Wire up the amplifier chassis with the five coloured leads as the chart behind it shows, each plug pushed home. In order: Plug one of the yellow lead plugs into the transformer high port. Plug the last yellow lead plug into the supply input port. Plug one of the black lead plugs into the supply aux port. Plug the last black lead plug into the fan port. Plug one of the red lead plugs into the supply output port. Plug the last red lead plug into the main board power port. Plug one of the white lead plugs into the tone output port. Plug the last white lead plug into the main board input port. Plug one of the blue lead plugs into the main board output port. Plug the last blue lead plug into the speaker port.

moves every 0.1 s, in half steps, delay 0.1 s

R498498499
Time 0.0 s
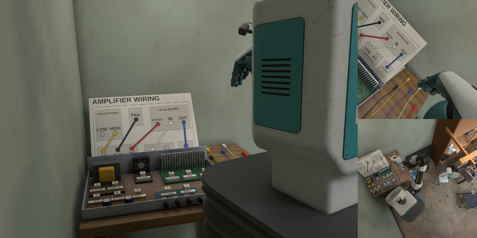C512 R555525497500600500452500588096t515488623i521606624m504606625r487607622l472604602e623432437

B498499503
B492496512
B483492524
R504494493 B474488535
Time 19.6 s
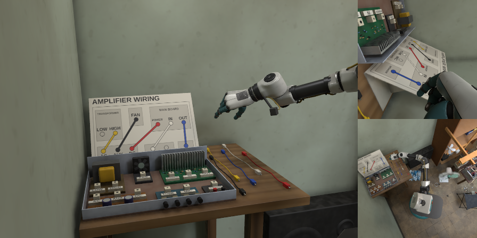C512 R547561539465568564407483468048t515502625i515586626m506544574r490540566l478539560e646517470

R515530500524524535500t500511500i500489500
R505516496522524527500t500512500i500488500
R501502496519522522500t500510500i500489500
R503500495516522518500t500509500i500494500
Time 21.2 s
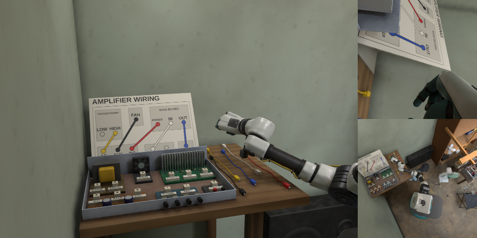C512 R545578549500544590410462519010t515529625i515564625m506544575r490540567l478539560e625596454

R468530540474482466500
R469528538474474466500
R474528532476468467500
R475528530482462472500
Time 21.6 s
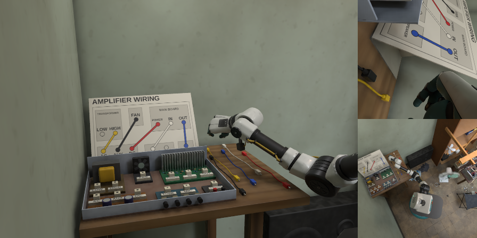C512 R538585557501559581402486511010t515529625i515564625m506544575r490540567l478539560e609590458

R479528527485460477500
R482526526492460486500
R486520518496466493500
R493514510498476499500
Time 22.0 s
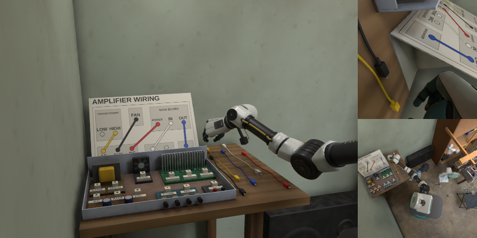C512 R533592562489566574401500486010t515529625i515565625m506544575r490540567l478539560e600578463

R494506502500484500500
R498500499
hold
hold
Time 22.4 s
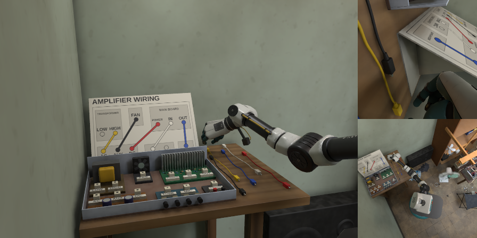C512 R532594564482567573403500476010t515529625i515565625m506544575r490540567l478539560e598573465

hold
R499508502
R494520508
R493530510500502500500
R494532508
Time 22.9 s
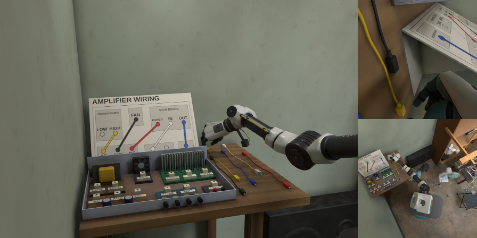C512 R531597565482567572403500476010t515529625i515565625m506544575r490540567l478539560e596571465

R498528501
R499518496500500500500
R501508496
hold
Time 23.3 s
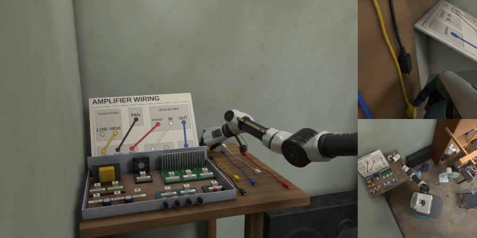C512 R530603566483567572403500477010t515529625i515565625m506544575r490540567l478539560e593569465

hold
Rt501500499
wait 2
Rt501499500
Ri500501500
R504494493
hold
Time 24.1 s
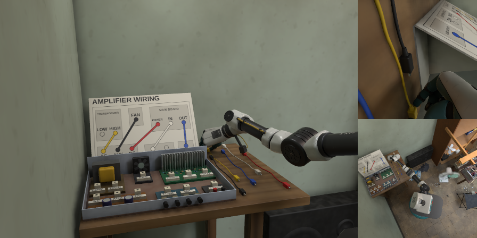C512 R530603567483567572403500477010t515529624i515565625m506544575r490540567l478539560e592569465

hold
hold
Rt500504500i500496500
hold
Rt500504500i500496500
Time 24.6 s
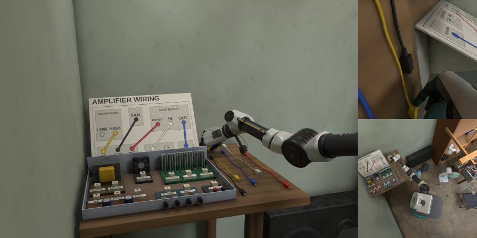C512 R530603566483567572403500477010t515529624i515565625m506544575r490540567l478539560e593569465

Rt500504500i501495500
hold
Rt500504500i501495500
Rt500501500i500498500
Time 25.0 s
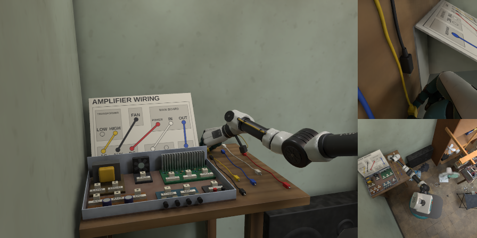C512 R530603566483567572403500477003t515533624i516560626m506544575r490540567l478539560e593569465

Rt500509497i501490496m500500498r500500498l501500498
Rt502519493i503481492m500500497r500500497
Rt502518494i503483493m500500497l501500497
Rt501510497i501490497m500500497r500500497l501500497
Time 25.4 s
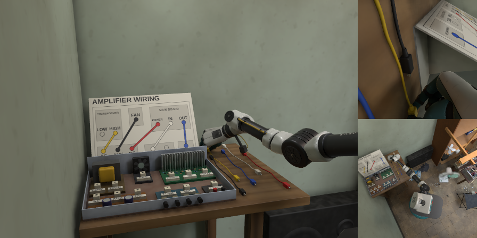C512 R530603566483567572403500477001t515535624i516557625m506544573r490540565l479539559e593569465

Rm500500497r500500497
R501484496m500500497r500500497l501500498
R501464498i502490496m500500497r500500497l500500498
R502430493500500500500
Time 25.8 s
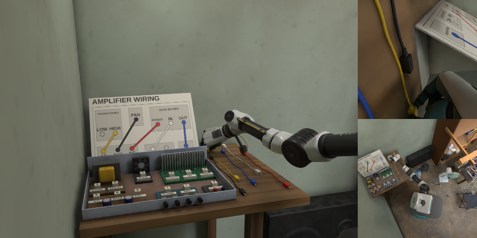C512 R530603566483567572403500477001t515535624i516558626m506544570r490540562l479539556e593569465

R502396485m500500497r500501497l500500498
R503372472496500501500
R504362462490500503500t501511496i501489496m500500497r500501497l500501498
R503362453485500504500t502514495i502486495m500500497
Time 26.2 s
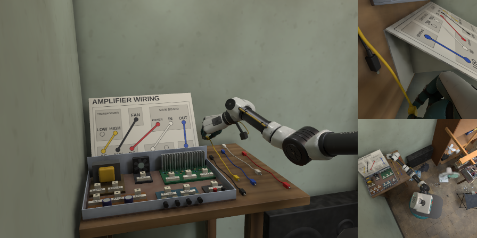C512 R530586564483567572403500477001t515535624i516558625m506544566r490541559l479539553e594568466

R502362449481500505500t502516494i503484494r500501498
R502366449475502507500t502519493i503482492m500501498l500501499
R507364452471502508500t503521492i504479491r499502499
R513380444467504509500t503523491i504477490l500501499
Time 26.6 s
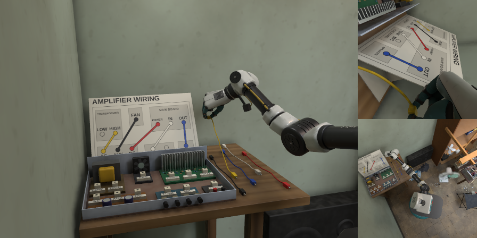C512 R530560555481575563403494478001t515535624i516558625m506544563r490542556l478541552e593560468

R524400429466504512500t502516494i503484494
R535432411466506514500t502509497i502491497
R543456396466506514500t502512496i502488496
R547470387468508513500t502515495i502485494
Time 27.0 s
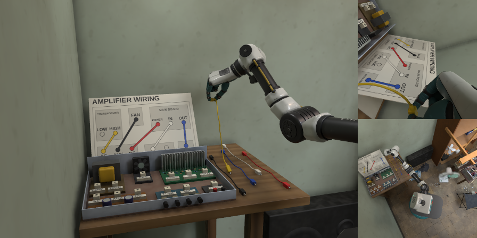C512 R534541542476585547403482483001t515535624i516558625m506545563r490543556l478541551e594553470

R543474388468508513500t502518493i503482492
R537474396471508514500t503520492i504480491
R524472423473508516500t503523491i504478490
R511468449476510517500
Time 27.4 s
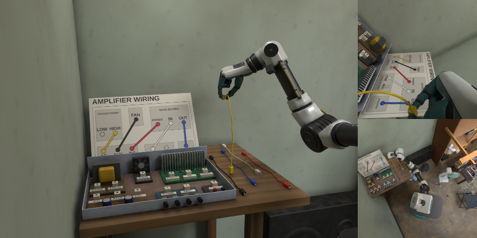C512 R542536521470590531405471494001t515535624i518557625m506545563r490543556l478541551e613561473

R495460474479512521500t505522491i499478489
R481452485482516524500t506518493i500482492
R467448485483518528500t506511497i500489496
R453450480483520530500t505510497i501492497
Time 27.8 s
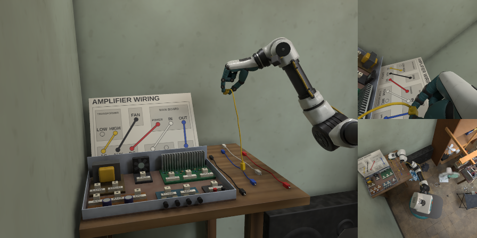C512 R542530514461590521409459507001t513535623i516557625m506545563r490543556l478541551e619560474

R441464475485522533500
R430478472485524535500i501491497
R420492467486526537500t502513496i502487496
R408498462486528537500t502516494i503485494
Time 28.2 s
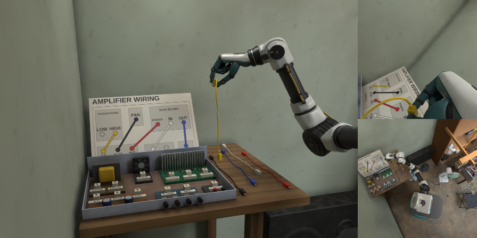C512 R530523510445582518422442525002t517535624i516558625m506545563r490543556l478541551e610565472

R396500457486528537500t501518494i503482493
R387500453486528537500t502520492i504480491
R386498451485530535500t502523491i504478490
R393500453486530533500
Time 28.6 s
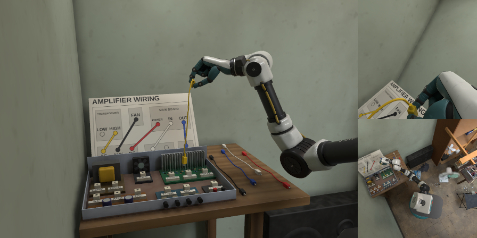C512 R510523503430568522445429544001t516535624i518557625m506545563r490543556l478541551e587577458

R407504458486528531500t505523491i499477489
R417514465487526529500
R428528473486522525500
R438540478487520520500t506524490i504478490
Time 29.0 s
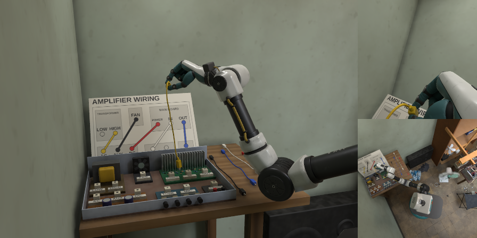C512 R491524496421554529471425560001t515535624i516557625m506545563r490543556l478541551e566582436

R451550481488518516500t504520493i503482493
R462552484487514512500t503513496i501490497
R476546488485510506500t503511497i501491497
R489534491482508503500
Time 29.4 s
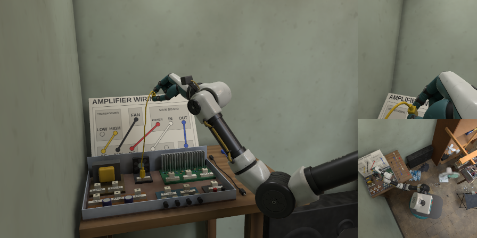C512 R480533492419548534487429569001t516535624i516558625m506545563r490543556l478542551e561587423

R498524486477508500500t502510497i502489496
R502516479472508497500
R507518465467506493500
R511528451462506492500t501513496i502488496
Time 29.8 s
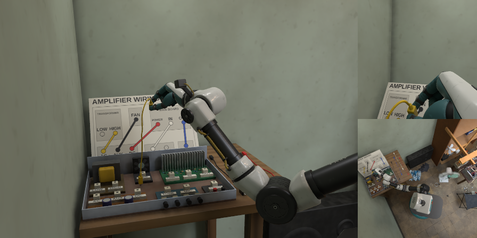C512 R479540490421552531491440579002t517535624i516558625m506545563r490543556l478541551e560587419

R515542435460506491500t501515495i502485495
R515550429459506489500t501518493i503483493
R514552425459506489500t502520492i504480491
R506550432461504488500t502522491i504478490
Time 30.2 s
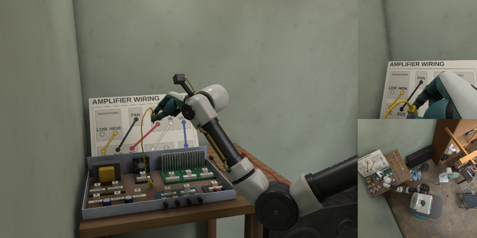C512 R481548478425563519492463593001t517535624i516558625m506545563r490543556l478542551e557587410

R489548447464504489500t502523490i502476489
R465544464466504489500t504523490i499476488
R440544486472502489500t506522491i501477489
R423550501477502492500t506515495i501485494
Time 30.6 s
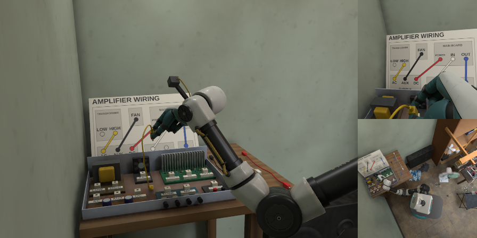C512 R480558467430571504494487599000t513536623i518557625m506545563r490543556l478541551e555585403

R414562512486502496500t505511497i502490497
R413574514491500498500t503514495i502488495
R413582516t502516494i503485494
R423580515t501519493i503482492
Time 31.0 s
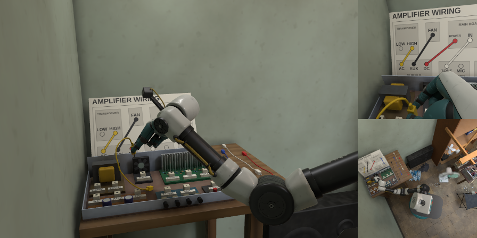C512 R463571468433574496494500600001t517535624i516558625m506545563r490543556l478541551e552580407

R437568514t502521492i504479491
R455554509t502523491i504477490
R474534505t502523490
R490520501
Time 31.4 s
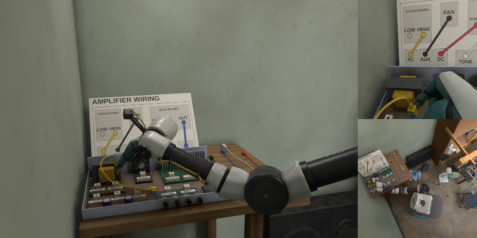C512 R451585472433574496494500600001t517536624i516557625m506545563r490543556l478541551e550575411

Rt501522491
Rt500514495i503484494
Rt500509497i502489496
hold
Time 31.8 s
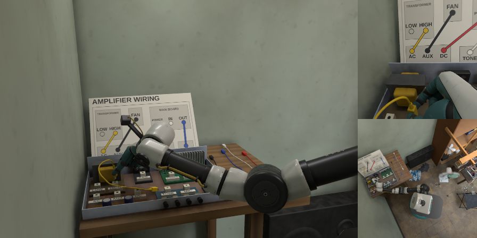C512 R449588472433574496494500600001t517536624i516558625m506545563r490543556l478541551e550575411

hold
Rt500510497
hold
R500496500
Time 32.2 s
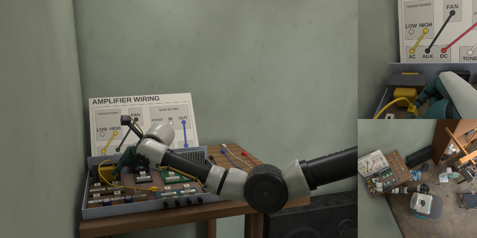C512 R449588472433574496494500600002t517535624i516558625m506545563r490543556l478541551e550575411

hold
hold
hold
R505506495503502512500
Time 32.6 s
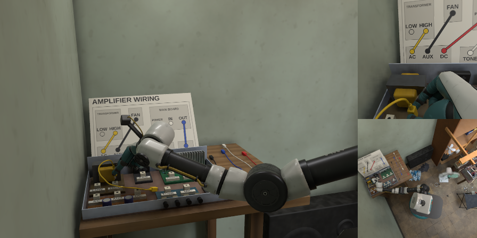C512 R449588472433574496494500600002t516534624i516558625m506545563r490543556l478541551e550575411

R506514492507502519500
R504518493507500517500t500512496i502488496
R499506498t500511497i502490497
R498504501
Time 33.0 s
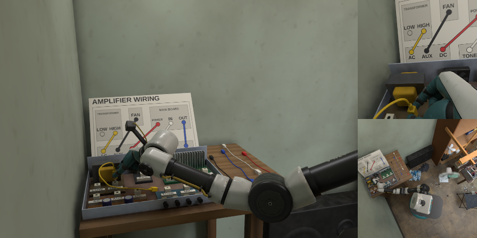C512 R449591472427568499495496600002t516535624i516558625m506545563r490543556l478541551e553581409

R498504501
R498504501i501489496
R500504500
hold
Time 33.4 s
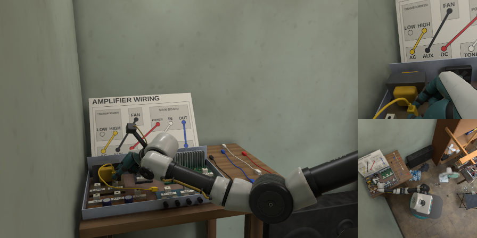C512 R448592472426567499494496600001t516535624i516558626m506545563r490543556l478541551e553581410

R501502498t500513496i502487495
Rt500515495i503484494
Rt500518493i503482492
Rt501520492i504480491
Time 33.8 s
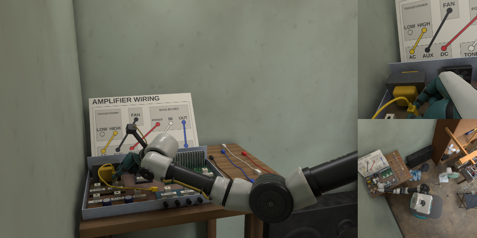C512 R448592472426567499494496600001t516535624i516557625m506545563r490543556l478541551e553581410

R501504498t502530486i506471485
R503508495t502532484i506469483
R505510495
R503514495t502531485i505468483
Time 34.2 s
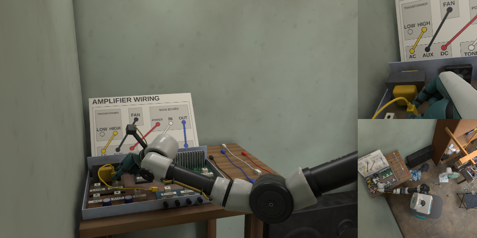C512 R449592472426567499494496600000t517536624i517557625m506545563r490543556l478541551e553581410

R500516494
R500518492
R500520492
R500524494
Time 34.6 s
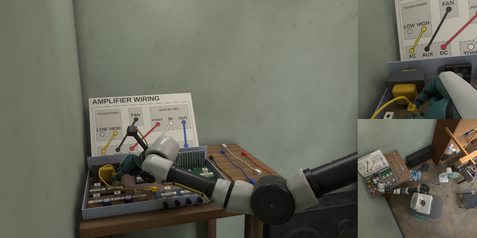C512 R449593472425567499494495600000t517537623i517558625m506545563r490543556l478541551e554582409

R500520494
hold
hold
R499510498t500516494i502482493
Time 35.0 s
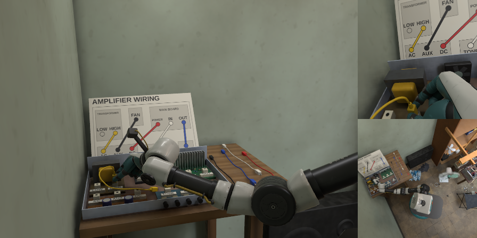C512 R449594472425566499495495600000t517537623i517558625m506545563r490543556l478541551e554582409

R500502500t500499500i500499500
R500500500t500498500i500502500
R504498501t500497500i500504500
R517484501t500495500i500506500m500500502r500499502l500499501
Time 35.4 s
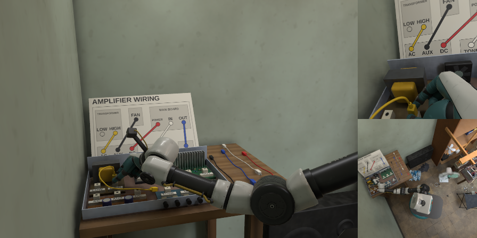C512 R449595472426567499494496600004t517534624i516559626m506545563r490543556l478541551e554582410

R531470506499500502500t499494500i499506500m500501504r501497503l501497503
R547456526499494502500t498495500i499504500m500499505r500498506l501498505
R558452552501486498500t499498501m500498507r500499504
R562450578506472486500m500499506
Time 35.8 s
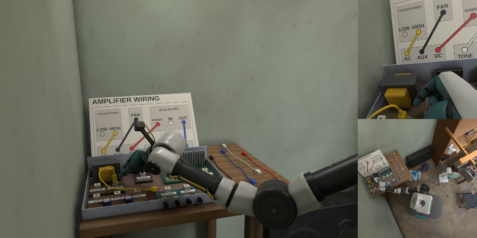C512 R455590476426567497492496600012t515528624i516566626m507545567r490540560l478539555e556585410

R559456589511462474500m500501504r500500502l500501503
R551458583518458468500t500501500m500500502r500500502
R544466567522458467500m500500502r500500502
R537474535525460464500r500500502l500500501
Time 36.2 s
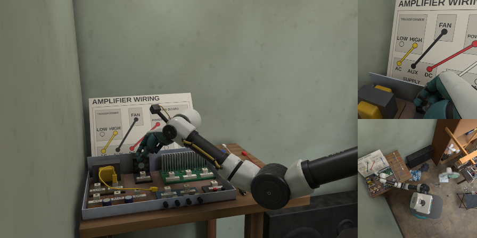C512 R466583492440579486468492594012t515528625i515566626m507544572r490541563l478540558e559581426

R532482501526464461500m500500502r500500502
R522488469527470457500r500500502
R515492450529474454500l501500501
R507498438529474454500
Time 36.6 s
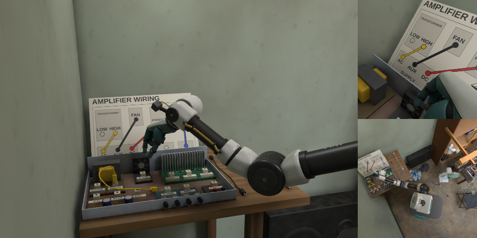C512 R473580492466594490444488582011t515528625i515566626m507544574r490540565l478540558e558575431

R504502434526474453500l501499501
R502504435526476453500
R502506435526478453500
R500508434526476453500
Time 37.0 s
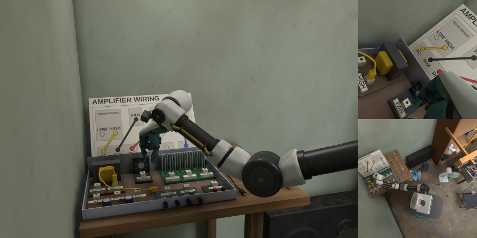C512 R475581481497600505429494570011t515528625i515566626m507544574r490540566l479539560e552571423

R500512435524476454500
R501518437522478454500
R502522441520482459500
R503528451515488471500
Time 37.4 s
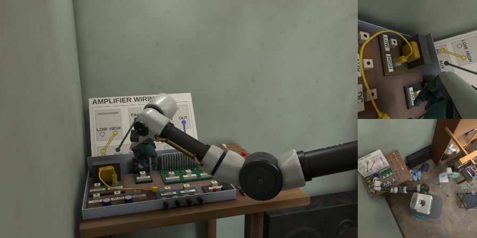C512 R476584470525594522419508558011t515528625i515566626m507544574r490540566l479539560e547568413

R503528468508496485500
R502520485
hold
hold
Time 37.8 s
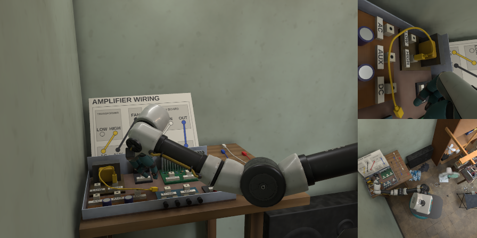C512 R476589465534590528418513556011t515528625i515566626m507544574r490540566l479539560e547569407

hold
R506490507499500502500
R511484524496500507500
R520490557492500517500
R528500586487502527500
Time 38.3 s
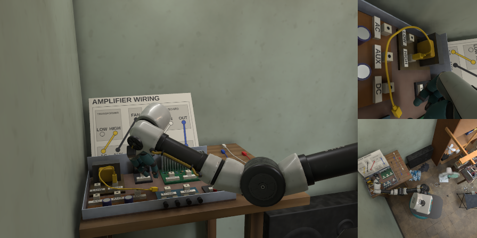C512 R477588467532591527418512556011t515528625i515566626m507544574r490540566l479539560e547569408

R538508604485504535500
R534502592484504538500
R513488517492504523500
R485470433500504506500
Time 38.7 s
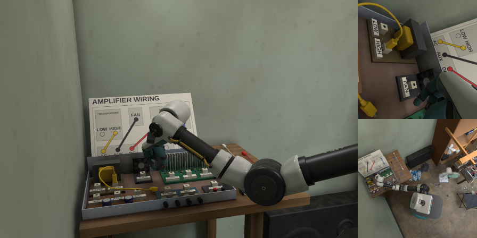C512 R482590484513598517418501557011t515528625i515566626m507544574r490540566l479539560e554576421

R467472383507504494500
R467486385508504492500
R480508422506502492500
R490520459504500493500
